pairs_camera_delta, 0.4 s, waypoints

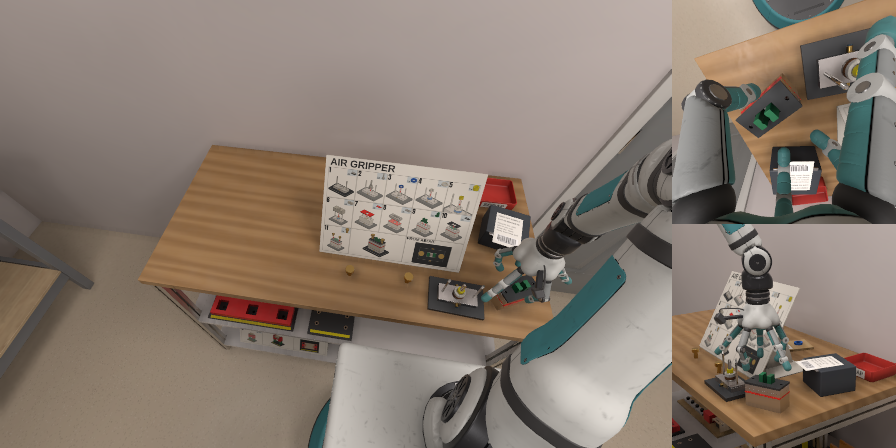R 459 137 813, 1 57 82, -20 -80 56, 81, tips 0 -55 147, 111 -36 131, 26 35 145, -27 37 146, -110 -36 132. Base. Camera 867, 0 -57 -82

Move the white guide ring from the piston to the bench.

position x=-58 y=-7 z=-16 rotation rx=-0.1 ry=+5.9 rz=+9.3 grip=-31 thumb thumb_x=+0 thumb_y=+17 thumb_z=-7 index index_x=+2 index_y=-1 index_z=-2 middle middle_x=-8 middle_y=-11 middle_z=-13 ring ring_x=+9 ring_y=-12 ring_z=-13 little little_x=-2 little_y=-1 little_z=-2 | base forward=+0 left=+0 turn_left=+0.0
